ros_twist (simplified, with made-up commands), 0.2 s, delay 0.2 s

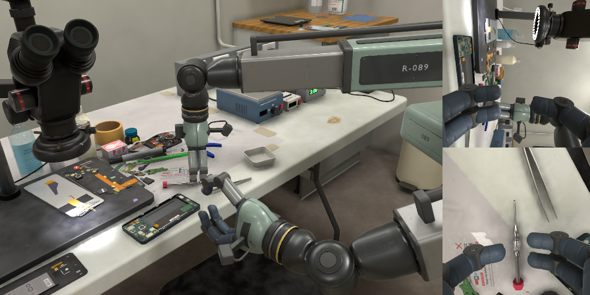R 620 -367 28, 4 0 -100, 8 100 0, 21, tips 0 -20 129, 12 19 131, -12 19 130. L 640 -126 125, 57 -82 0, 0 0 100, 30, tips 0 24 129, 12 -23 130, -12 -23 130. Camera 711 415 509, -17 -87 -46, -98 21 -3

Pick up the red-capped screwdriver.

right_twist: {linear: {x: 0.000, y: -0.001, z: -0.034}, angular: {x: 0.00, y: 0.00, z: 0.00}}
right_gripper: {position: 0.021}
right_thumb: {thumb_x: 0.000, thumb_y: 0.000, thumb_z: 0.000}
right_index: {index_x: 0.000, index_y: 0.000, index_z: 0.000}
right_middle: {middle_x: 0.000, middle_y: 0.000, middle_z: 0.000}
left_twist: {linear: {x: 0.000, y: 0.000, z: 0.000}, angular: {x: 0.00, y: 0.00, z: 0.00}}
left_gripper: {position: 0.030}
left_thumb: {thumb_x: 0.000, thumb_y: 0.000, thumb_z: 0.000}
left_index: {index_x: 0.000, index_y: 0.000, index_z: 0.000}
left_middle: {middle_x: 0.000, middle_y: 0.000, middle_z: 0.000}
